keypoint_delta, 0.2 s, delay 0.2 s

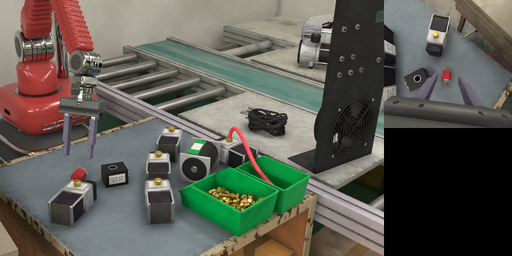R -324 747 1455, -8 94 -32, -97 1 24, 65. Camera 838, 1 41 91, 100 -3 0

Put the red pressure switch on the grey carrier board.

R497558490501499501501499501
